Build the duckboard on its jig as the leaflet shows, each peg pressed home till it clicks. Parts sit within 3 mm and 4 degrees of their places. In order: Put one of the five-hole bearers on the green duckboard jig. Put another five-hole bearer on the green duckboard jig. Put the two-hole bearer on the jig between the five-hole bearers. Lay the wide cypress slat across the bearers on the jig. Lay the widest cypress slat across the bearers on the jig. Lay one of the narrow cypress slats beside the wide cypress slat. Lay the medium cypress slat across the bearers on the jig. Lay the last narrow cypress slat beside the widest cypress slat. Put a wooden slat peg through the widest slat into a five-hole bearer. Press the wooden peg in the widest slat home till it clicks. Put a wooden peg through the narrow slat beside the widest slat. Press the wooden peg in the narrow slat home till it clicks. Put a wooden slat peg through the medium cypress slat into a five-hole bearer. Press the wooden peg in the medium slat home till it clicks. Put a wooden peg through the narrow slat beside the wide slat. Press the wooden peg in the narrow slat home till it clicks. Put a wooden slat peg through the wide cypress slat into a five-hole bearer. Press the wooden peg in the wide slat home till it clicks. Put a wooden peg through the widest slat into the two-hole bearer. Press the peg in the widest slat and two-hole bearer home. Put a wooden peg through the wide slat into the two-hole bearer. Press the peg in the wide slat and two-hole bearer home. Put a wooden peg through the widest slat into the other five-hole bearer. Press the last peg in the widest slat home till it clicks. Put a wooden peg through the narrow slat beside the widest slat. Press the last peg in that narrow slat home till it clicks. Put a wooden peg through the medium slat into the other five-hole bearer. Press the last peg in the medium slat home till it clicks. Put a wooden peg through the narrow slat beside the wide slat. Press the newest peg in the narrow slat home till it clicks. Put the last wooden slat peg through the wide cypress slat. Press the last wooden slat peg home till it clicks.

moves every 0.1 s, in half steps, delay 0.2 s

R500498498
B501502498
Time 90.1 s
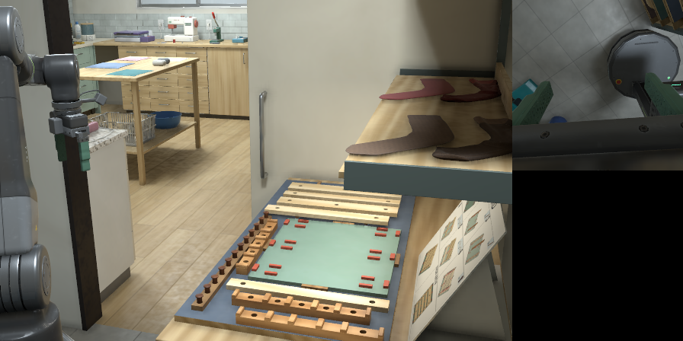C517 R387605610500600500568500427110e385519521

B502506494
B505512488
B507519482
B510526477
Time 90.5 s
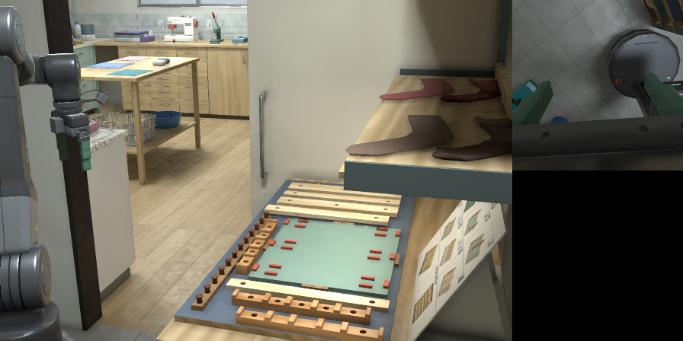C517 R388605611500600500567500425110e385519524

B512531471
B515536465
B517541460
R502500500 B519546456
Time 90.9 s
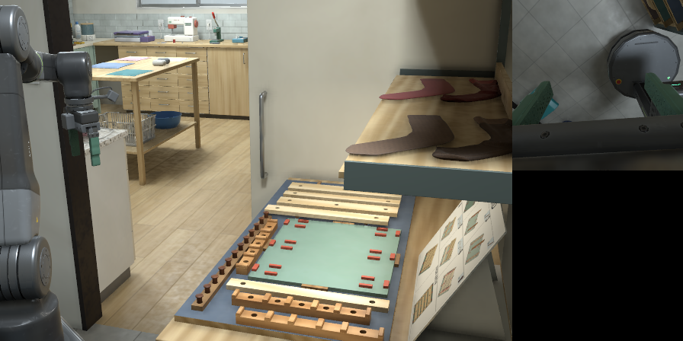C517 R394605623500600500560500420110e383519536

B521550452
B523554448
B525558445
B526561442
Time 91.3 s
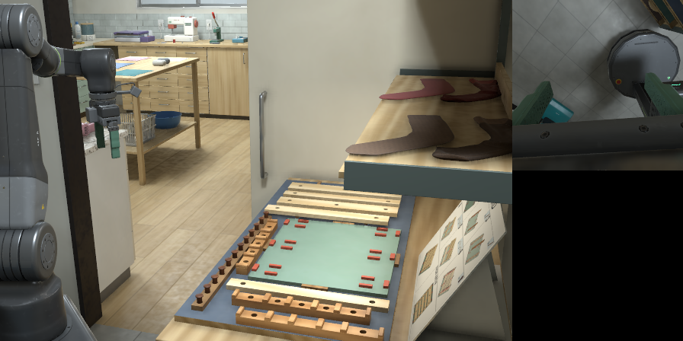C517 R406605642500600500548500412110e383519557

B528563439
B529564437
R502500498 B529566436
B529567435
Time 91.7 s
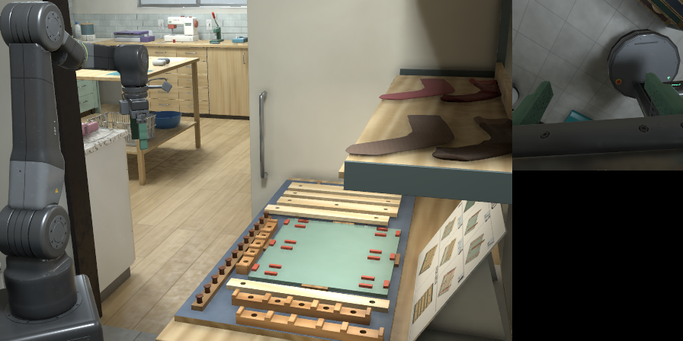C517 R425605662500600500531500405110e387519583

B529567435
B529566435
B529565436
B528564438
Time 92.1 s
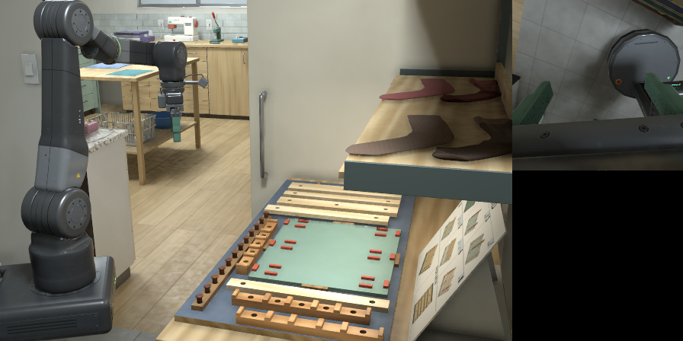C517 R449605680500600500512500401110e396519610

B527562441
B526560443
B524556445
B522552449
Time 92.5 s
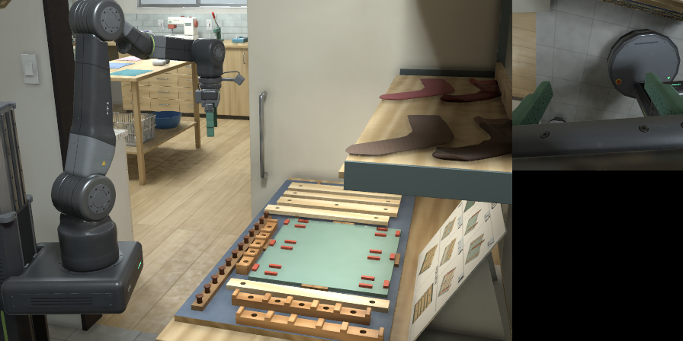C517 R474605692500600500494500400110e409519633

B520548453
B519544458
B516540463
B514534468
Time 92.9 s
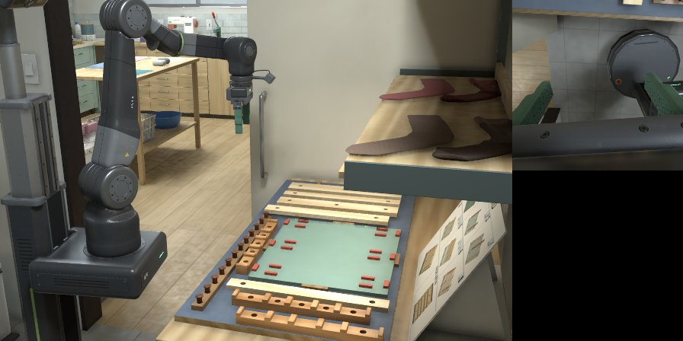C517 R496605698500600500480500402110e422519648

B511528473
B509522478
B506517484
B504510490
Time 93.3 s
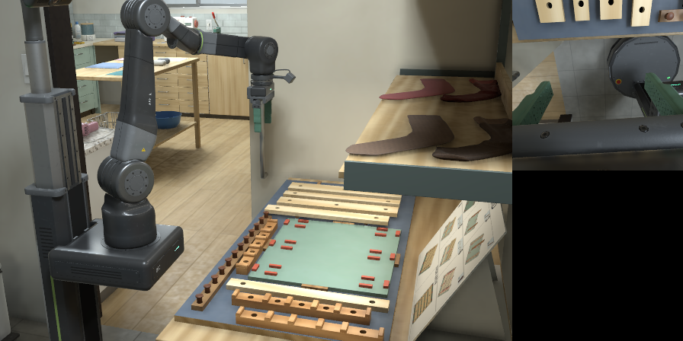C517 R508605700500600500471500404110e431519657

hold
hold
hold
hold
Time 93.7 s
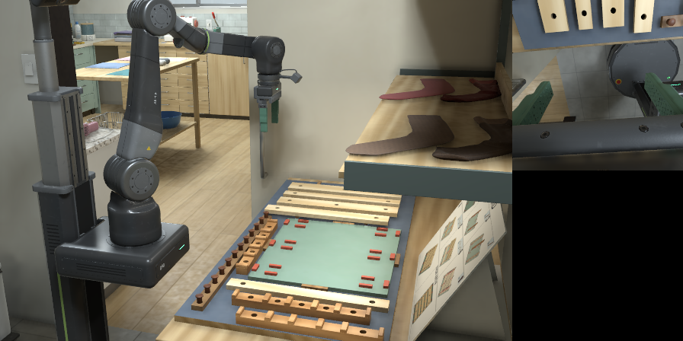C517 R511605700500600500470500405110e433519659

hold
hold
hold
R499506480500500500460
R501512458500500500460
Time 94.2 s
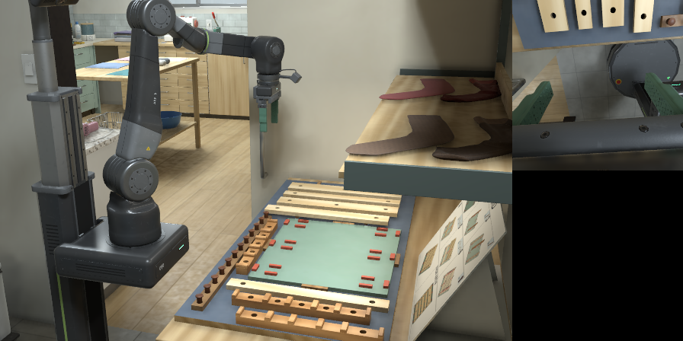C517 R511605700500600500470500405110e433519659

R503520430500500500460
R505526406
R507530394500500500460
R506530391500500500472
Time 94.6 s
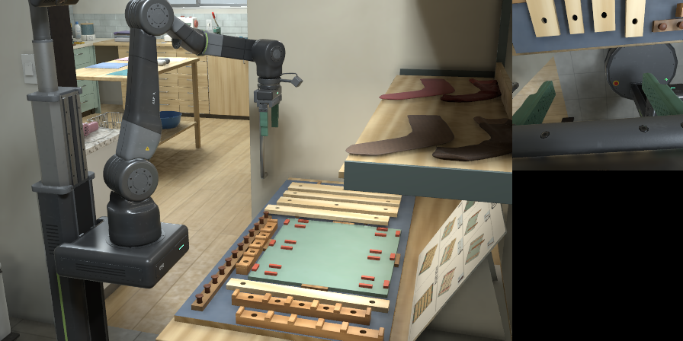C517 R512609690500600500470500405082e432518655

R505530393
R505528393
R505530393
R507530392
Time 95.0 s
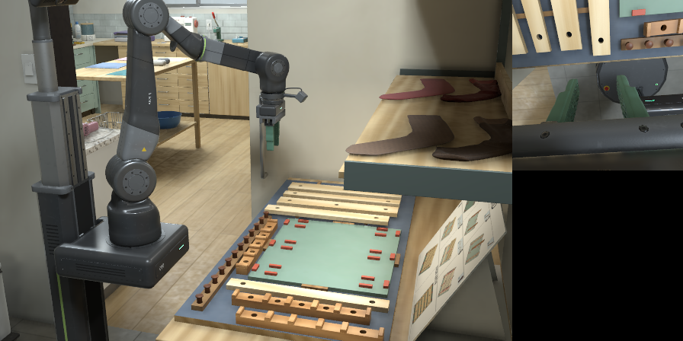C517 R513615667499600501470500405044e431517650

R507530392
R507530394
R507530394
R507530392
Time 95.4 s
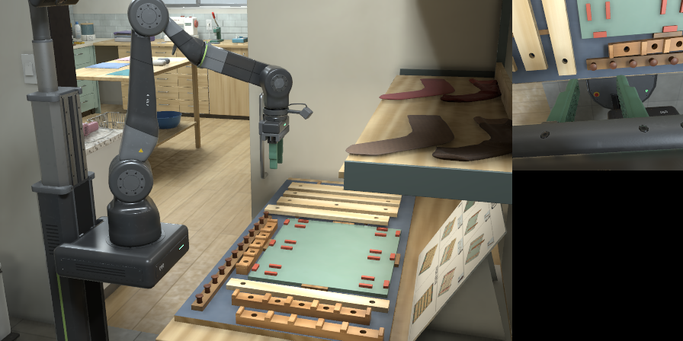C517 R514622644500600501470501405044e435518646

R507530392
R507530394
R507530394
R507530394
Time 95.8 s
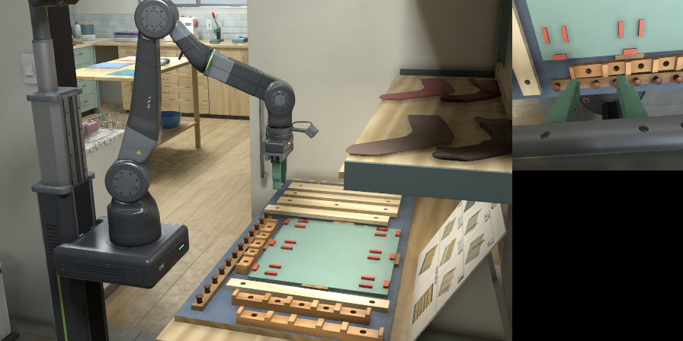C517 R516629620500600501470501405044e443520641

R507530394
R507528394
R507530394
R507530394
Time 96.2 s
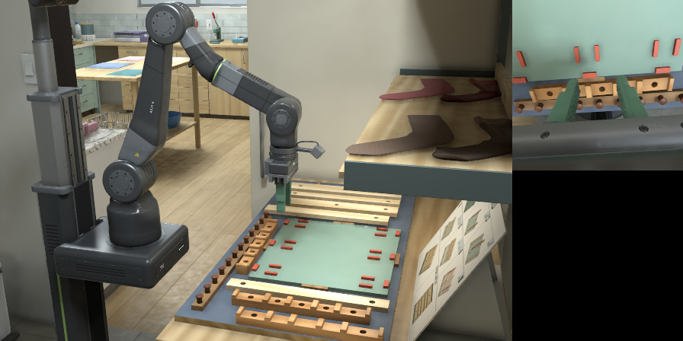C517 R517635598499600501470500405044e452524632

R507530394
R505530395
R505530395
R507528396
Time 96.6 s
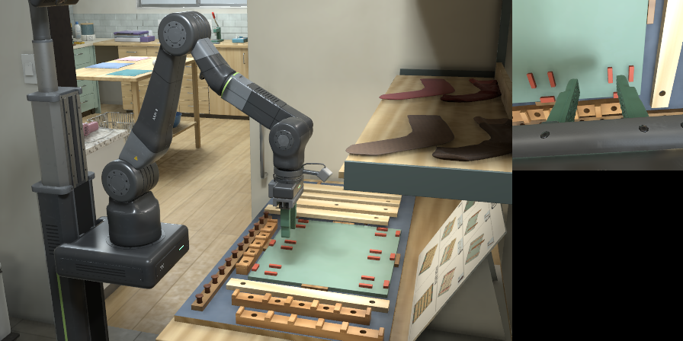C517 R519642574499600501470500405044e462530619

R507528396
R505528395
R505530397498502498500
R506528404
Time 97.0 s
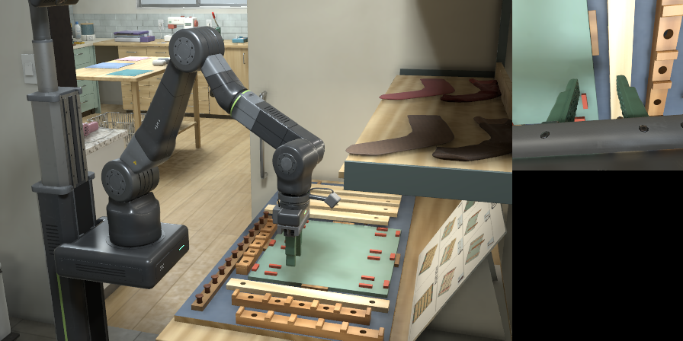C517 R520649551499600501470500405044e469539605

R504522426
R502514450
R502506478
R499500496
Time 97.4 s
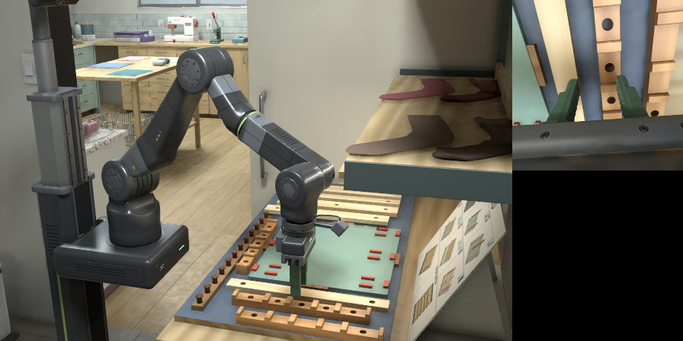C517 R521655532500600500469501405044e473548594

hold
hold
hold
R500498502
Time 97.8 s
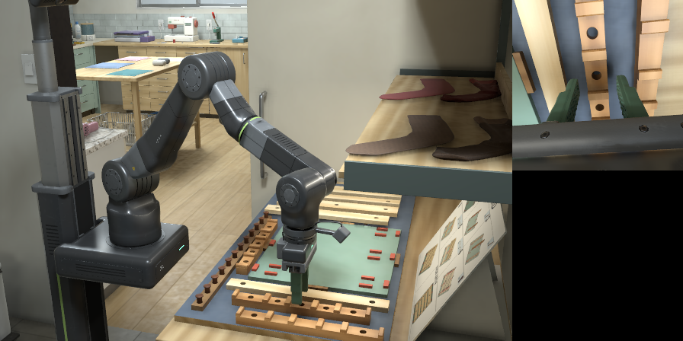C517 R521655530500600500469500405044e473548593

hold
R499496504
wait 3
R498520502
R498540502
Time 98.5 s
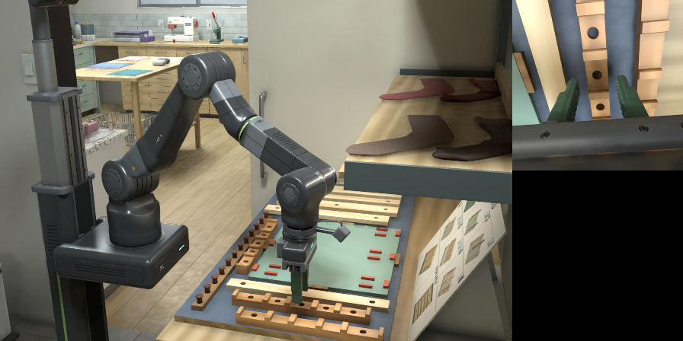C517 R522655531500600500469500405044e473548594

R500538502
R499524504500500502460
R497510504500500500460
R498502502500500500460
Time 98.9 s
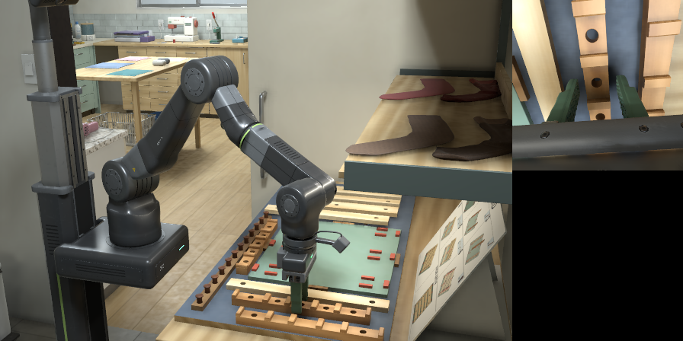C517 R522662531500600500469500405044e475551592

hold
R500498502500500500462
hold
R500496502
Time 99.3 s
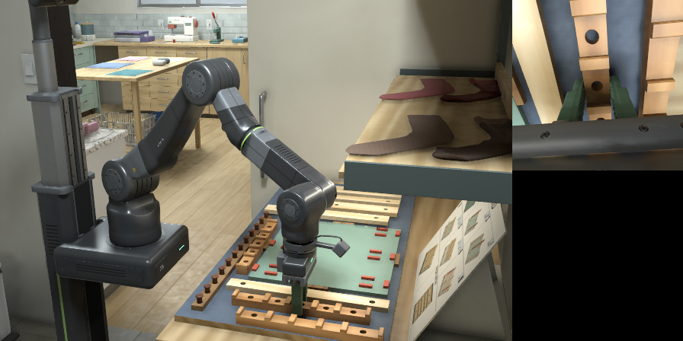C517 R521663531500600500469500405027e475552592

R499484504
R501470506500496500500
R507464521498482500500
R514470541498464500500
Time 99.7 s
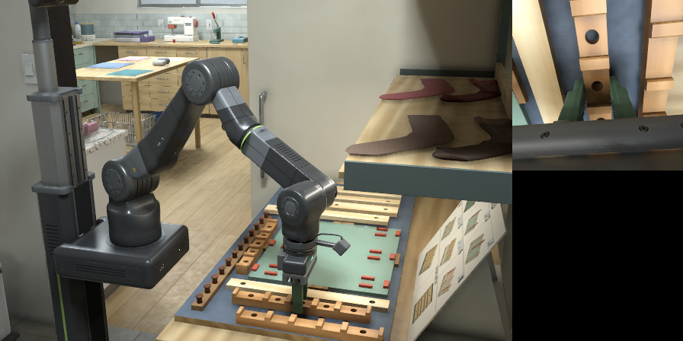C517 R522660531500600500470500405027e474550592

R520482564498448500500
R524494577498436500500
R527498583498428500500
R527498583498428500500
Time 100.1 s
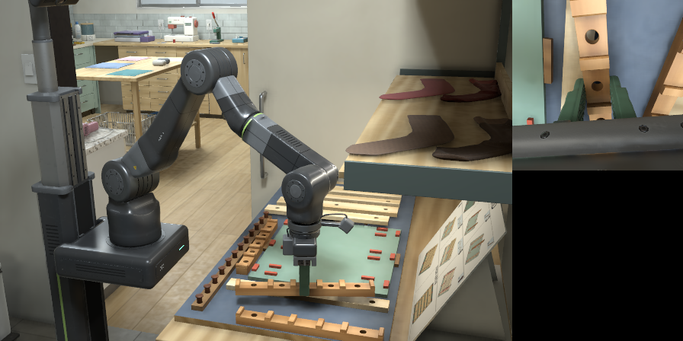C517 R526656543500600499506499400027e474545601

R527498583498428500500
R527498581498428500500
R527498581498428498500
R529498584498428498500
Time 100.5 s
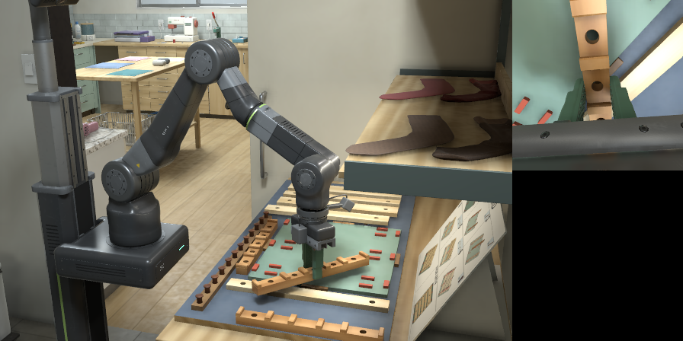C517 R532656561501600497557497418027e476542611

R527498583500430498500
R527498583500430498500
R527498581501428496500
R529496584501428496500
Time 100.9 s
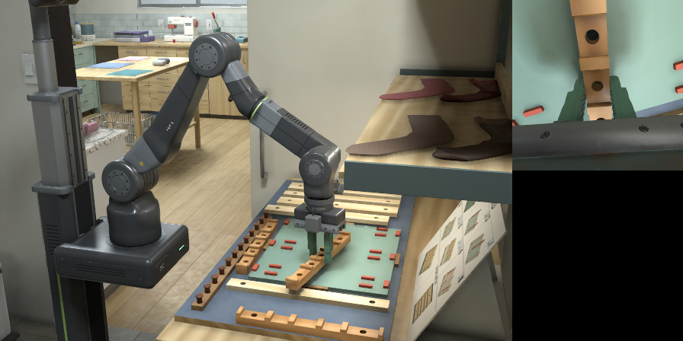C517 R539656578504600498591496459027e477539620

R527498583500428498500
R527498583500428498500
R527498583501428496500
R527498583501428496500
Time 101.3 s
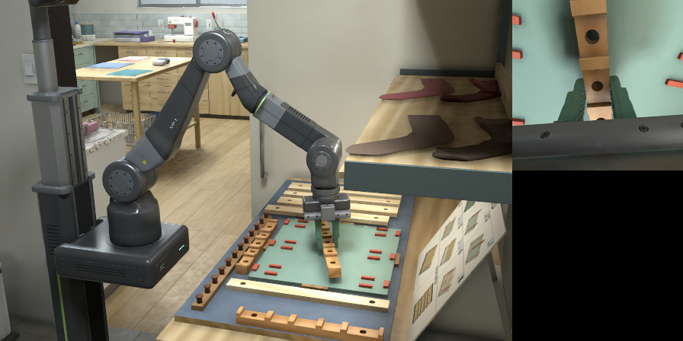C517 R545656596506600501599494512027e478538628

R527498583502430498500
R527498581502430498500
R527498581503428496500
R525498583503428496500
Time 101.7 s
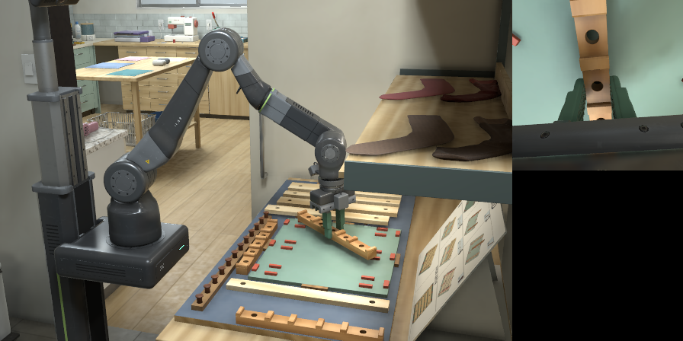C517 R552656614506600505579492561027e480539636

R522498577502432498500
R519500568502442498500
R513502545502462500500
R507504521502480500500
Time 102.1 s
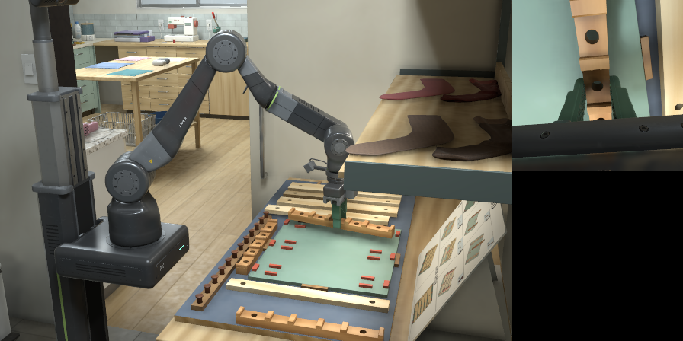C517 R557656631504600509539490591027e483541643

R501502506
hold
hold
hold
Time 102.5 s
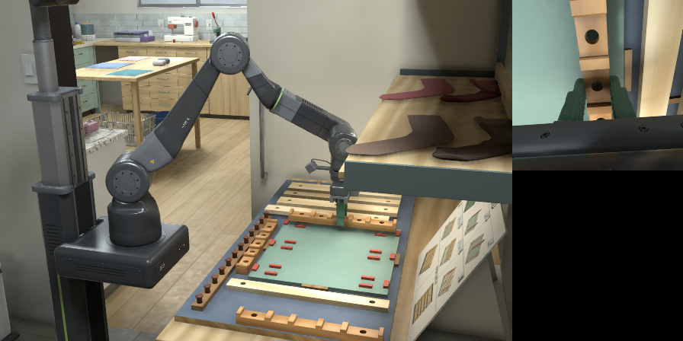C517 R558657634503599510531490594027e484542644

hold
hold
R496498497
R494498497
R496498497
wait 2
R498506500
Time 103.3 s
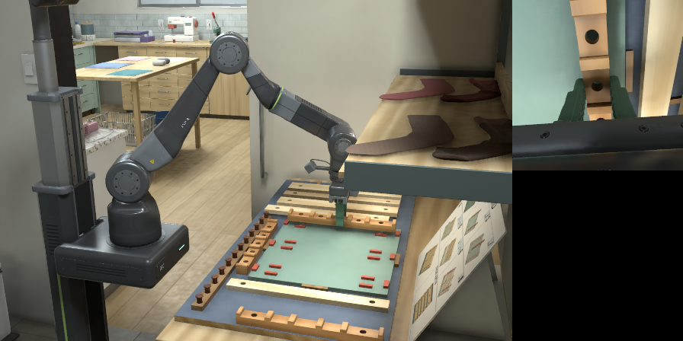C517 R558657633503599510531490594027e484542644

R498512500
R496508501500500498500
R494502501
R492500497498500500500
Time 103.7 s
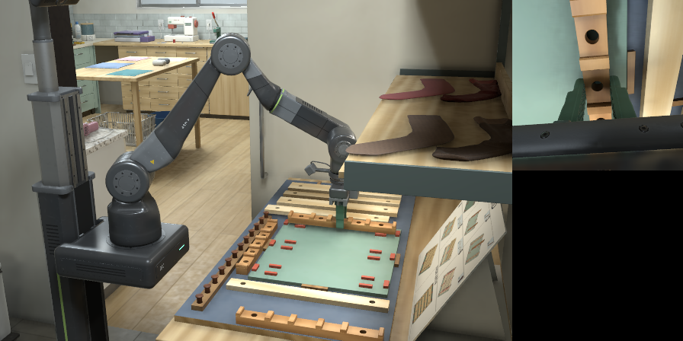C517 R558659633503599510531489594027e485542644

R493502495496500501500
R494506497489498504500
R496508497483500507500
R498508500485500504500
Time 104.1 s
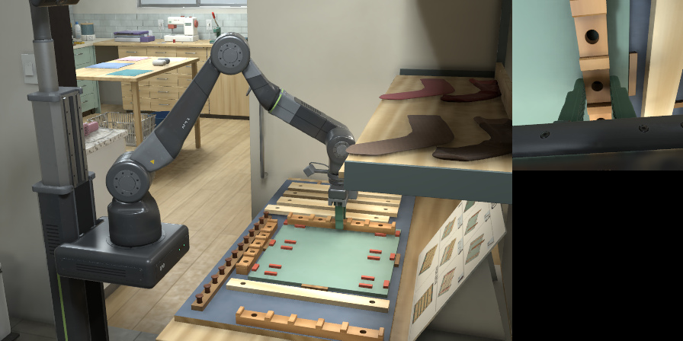C517 R557659633502600506531493595027e485542645

hold
hold
R496498497500500500500
hold
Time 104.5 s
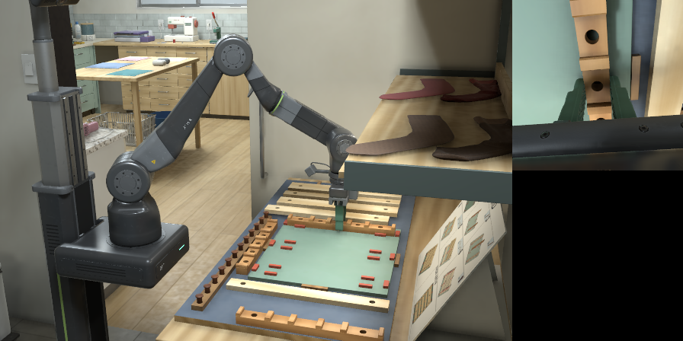C517 R557661633500600500531500595027e486543646

R498500498500500500510
R498500498500500500509
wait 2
R498496500
R496484499
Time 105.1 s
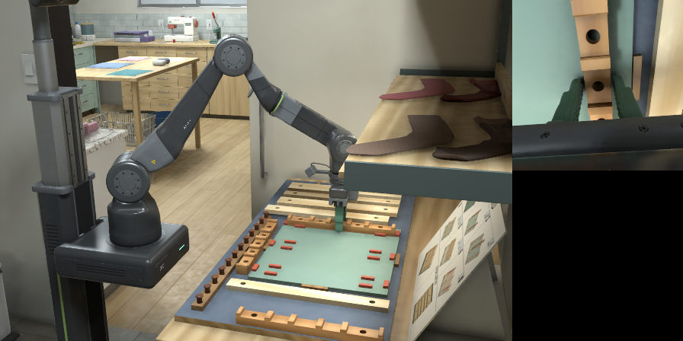C517 R557661633500600500531500595036e486544646

R496472499
R496466499500502500500
R490466498500508500508
R470476497500524500500
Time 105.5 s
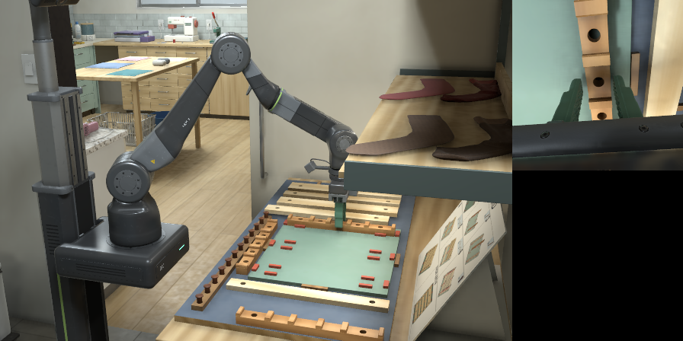C517 R557656633500600500532500595036e484541646

R448490494500542500500
R435498489500554500500
R425500488500562500500
R421500489500566500500
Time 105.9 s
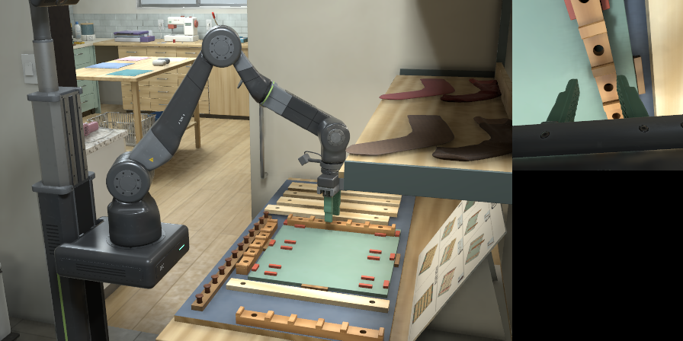C517 R548653632500600500556500583044e477536646

R421498489500566500500
R423498489500566500500
R423498487500568502500
R421498487502568502500
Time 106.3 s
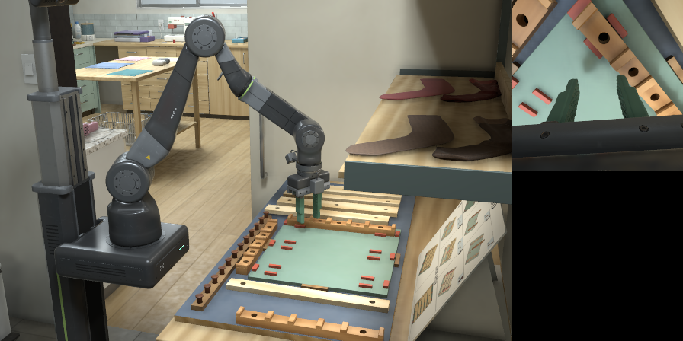C517 R531653629501600500589499546044e466529645

R421500489500566500500
R423500489500564500500
R427498490500562500500
R444500493500548500500
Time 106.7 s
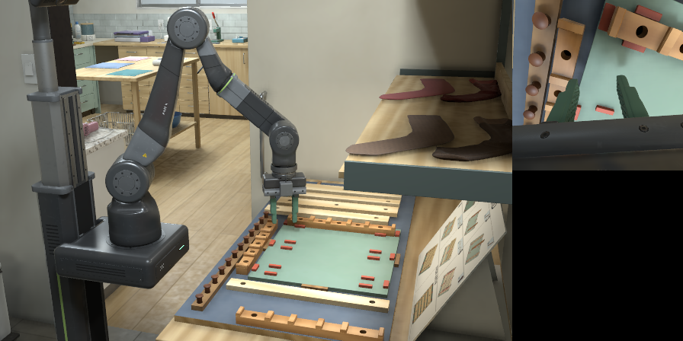C517 R514653627500600500600500497044e456524643

R462500496500532502500
R482500497500516502500
hold
R498500500
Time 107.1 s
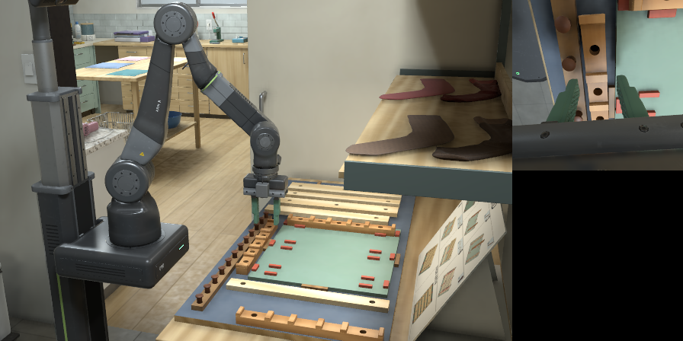C517 R506653626500600500596500471044e451522643

hold
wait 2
R500520500
R500538500
R500538500
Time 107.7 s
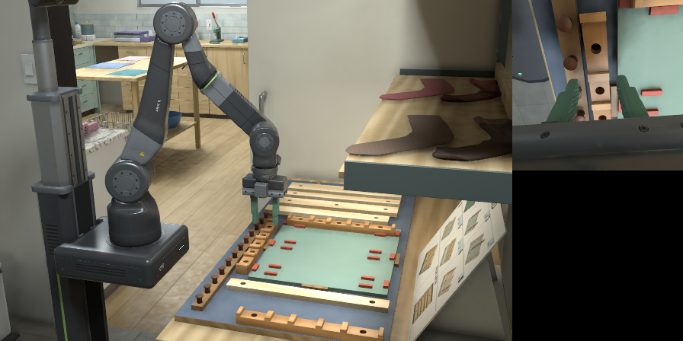C517 R506655626500600500596500471044e452523643

R500524500500500498460
R498512500500500498460
R498502500500500500460
hold
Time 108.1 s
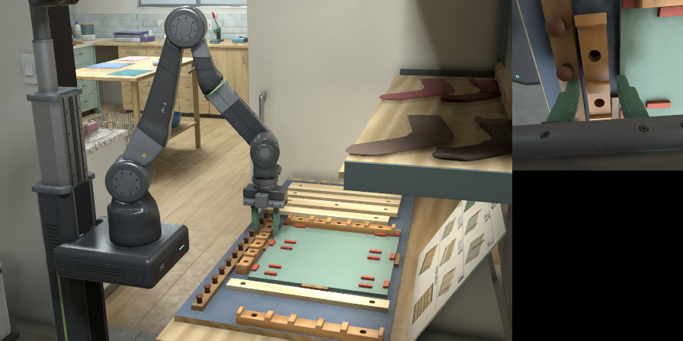C517 R506661626500600500596500471044e458525643

R500500500500500500472
hold
R500498500
R500488500
R498472498
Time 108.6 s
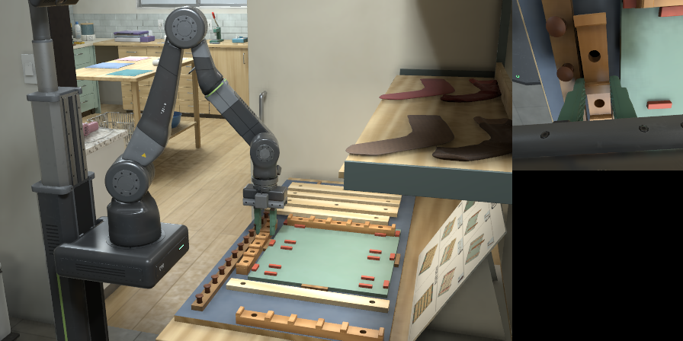C517 R506661626500600500596500471027e458525643

R501458496500502500500
R506452487500508500500
R525466461500526502500
R543484436502544502500
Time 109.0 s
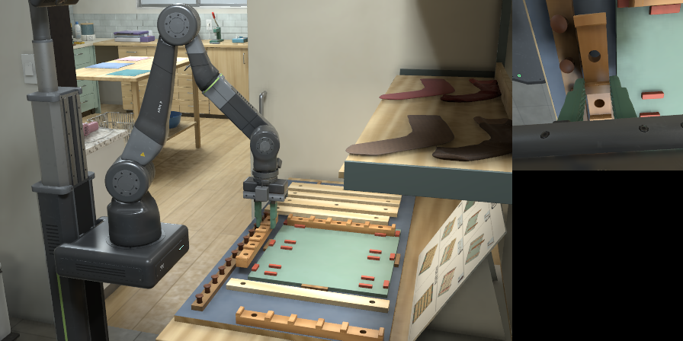C517 R507653625500600500595500469027e451523642

R558498416501558504500
R566500405501564504500
R567500399502566502500
R567498399502568502500
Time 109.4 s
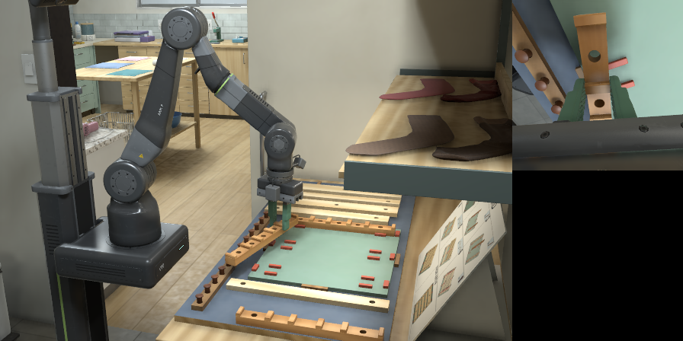C517 R518651608497600502575504434027e461527635

R567498401502568502500
R569500402504568501500
R569500402504568501500
R566500403504566501500
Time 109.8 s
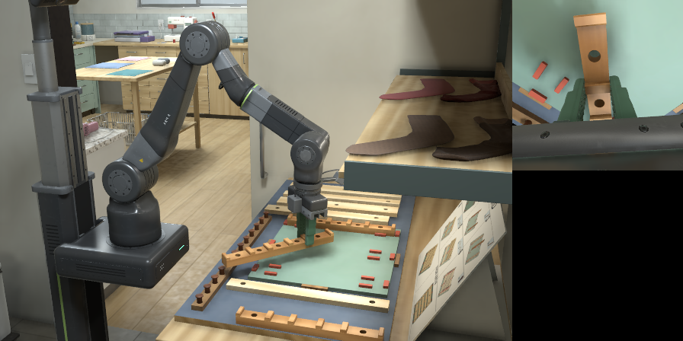C517 R533652586498600506533507406027e473536622

R566508405502566500500
R563518409502562498500
R550518429502548498500
R532512455502532498500
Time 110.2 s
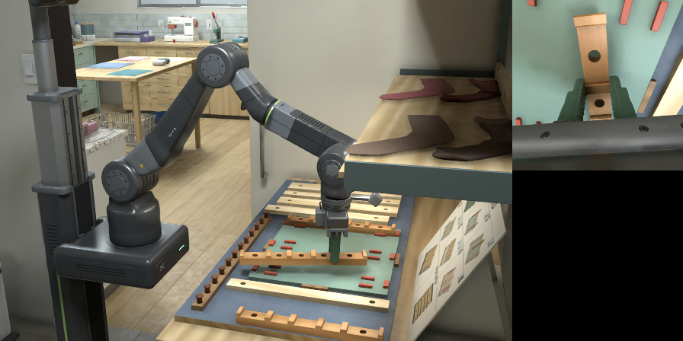C517 R548654565501600510484510402027e484549609

R515504480500516500500
hold
R500498502
hold
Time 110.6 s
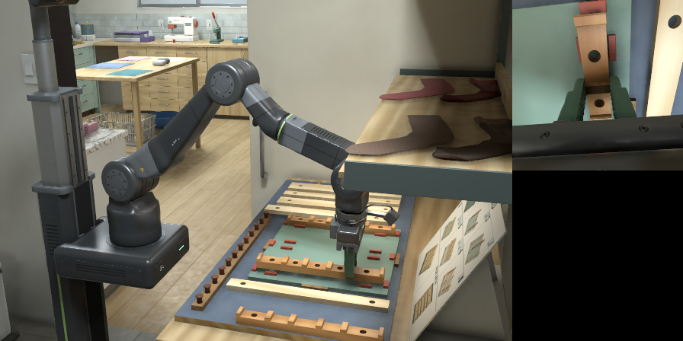C517 R552656559503599510469511405027e487554605

hold
hold
hold
R499498504
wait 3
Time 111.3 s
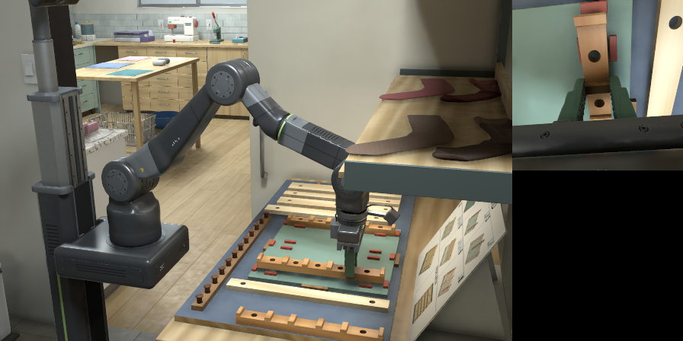C517 R553656559503599510470511405027e487554605

R498502500500502500500
R496508499
R494508501
R491502503
R492502499
